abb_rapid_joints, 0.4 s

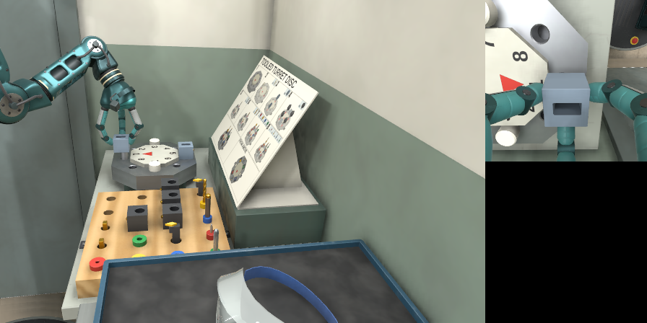R joints -57 6 110 -40 -102 -118, 322 244 974, 0 -2 -100, -95 32 -1, 38, tips 0 -30 151, 26 15 152, -20 11 150. Torso joints 822. Base. Camera 636 -767 1387, 3 91 -42, 100 0 6
MoveAbsJ [-57.3,6.0,109.9,-40.4,-101.7,-117.7], vmax, fine, tool0;
g_MoveTo 38.2;
Set_thumb [0.0,-29.9,151.4];
Set_index [25.7,14.8,152.0];
Set_middle [-19.5,11.3,149.8];
Set_torso [822.5];
Set_base [0.0,0.0,0.0];

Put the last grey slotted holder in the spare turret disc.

MoveAbsJ [-57.4,5.5,108.7,-40.2,-100.5,-116.6], vmax, fine, tool0;
g_MoveTo 23.3;
Set_thumb [0.0,-0.2,136.3];
Set_index [-9.3,-10.2,125.0];
Set_middle [5.6,-3.8,134.6];
Set_base [0.2,0.0,0.0];
